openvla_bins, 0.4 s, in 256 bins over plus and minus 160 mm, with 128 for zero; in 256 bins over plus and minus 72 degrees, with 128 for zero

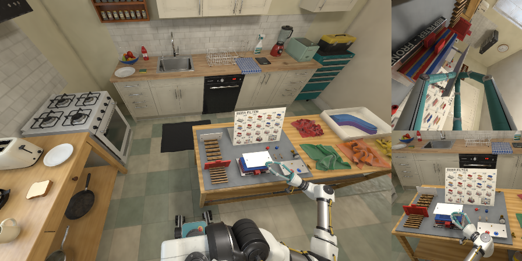R 485 230 890, -79 -48 39, -2 -61 -79, 1, tips 0 -7 199, 5 5 198, -4 5 198. Base. Camera 997, -1 -61 -79

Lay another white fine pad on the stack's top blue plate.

129 130 129 128 128 128 4 128 128 128 128 128 128 128 128 128 128 128 128
